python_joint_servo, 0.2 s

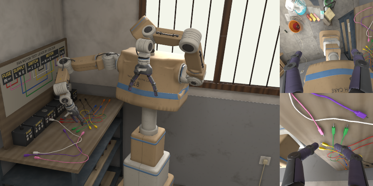R joints 70 70 -97 106 -83 4 -132, 180 -433 85, -39 9 -91, -24 -97 0, 40, tips 0 -29 146, 0 28 146. L joints 141 5 -91 99 -84 51 -84, 275 69 452, 0 0 -100, 0 -100 0, 126, tips 0 75 146, 0 -74 147. Torso joints 634. Base. Camera 1459 610 981, -84 -39 -38, -44 90 3
right.servo_j([1.229, 1.230, -1.698, 1.843, -1.443, 0.075, -2.308])
right.gripper.move(0.040)
right.move_thumb(0.000, -0.029, 0.146)
right.move_index(0.000, 0.028, 0.146)
left.servo_j([2.467, 0.087, -1.595, 1.727, -1.462, 0.887, -1.460])
left.gripper.move(0.126)
left.move_thumb(0.000, 0.075, 0.146)
left.move_index(0.000, -0.074, 0.147)
torso.move(0.634)
base.move(0.000, 0.000, 0.000)

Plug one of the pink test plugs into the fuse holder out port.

right.servo_j([1.372, 1.054, -1.931, 1.923, -1.428, 0.009, -2.411])
left.servo_j([2.466, 0.087, -1.594, 1.728, -1.461, 0.885, -1.458])
